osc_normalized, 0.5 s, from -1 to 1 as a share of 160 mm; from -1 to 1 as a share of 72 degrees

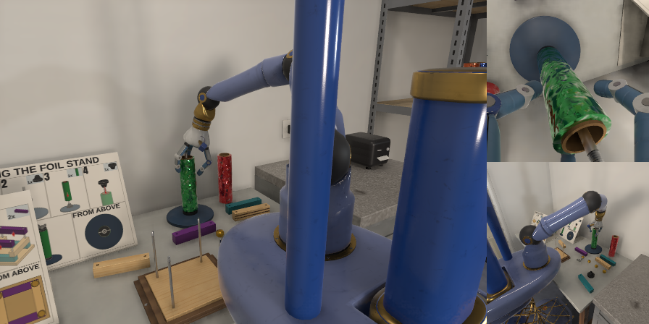R 643 -4 190, 22 24 -94, 67 66 33, 67, tips 0 -41 147, 36 21 146, -36 21 147. Base. Camera -317 429 538, 78 -54 -30, -57 -82 -1

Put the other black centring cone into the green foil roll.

[0.001, 0.000, 0.095, 0.000, 0.000, 0.000, -0.04, 0.000, 0.000, 0.000, 0.000, 0.000, 0.000, 0.006, -0.003, 0.000, 0.000, 0.000, 0.000]
